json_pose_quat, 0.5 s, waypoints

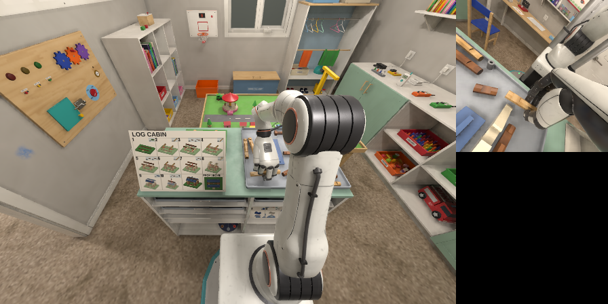R 456 -32 59, 0 0 -100, -99 -12 -1, 17, tips 22 47 176, 34 85 178, 9 85 178, -14 58 85, -30 58 77. Base. Head 0 48. Camera 20 156 692, 67 0 -74, 0 -100 0
{"arm": {"position": [0.456, -0.032, 0.059], "rotation": [0.002, -0.748, 0.664, -0.001], "gripper": 0.017, "thumb": [0.022, 0.047, 0.176], "index": [0.034, 0.085, 0.178], "middle": [0.009, 0.085, 0.178], "ring": [-0.014, 0.058, 0.085], "little": [-0.030, 0.058, 0.077]}, "base": [0.000, 0.000, 0.000], "head": [0.001, 0.837]}

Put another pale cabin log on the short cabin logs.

{"arm": {"position": [0.521, 0.009, 0.101], "rotation": [-0.001, -0.817, 0.577, 0.001], "gripper": 0.002, "thumb": [0.023, 0.059, 0.173], "index": [0.032, 0.078, 0.176], "middle": [0.009, 0.079, 0.175], "ring": [-0.014, 0.060, 0.080], "little": [-0.030, 0.060, 0.072]}, "head": [-0.001, 0.836]}
